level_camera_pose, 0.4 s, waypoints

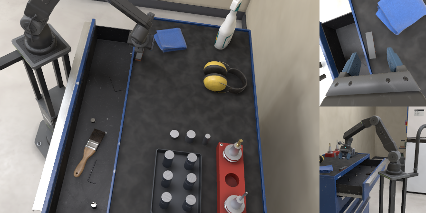R 36 1079 991, 10 84 53, 98 0 -19, 68. Camera 2084, 9 84 53, 99 -10 0
R509770498510584553598500481068

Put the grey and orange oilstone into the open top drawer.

R509785508510584553598500481039
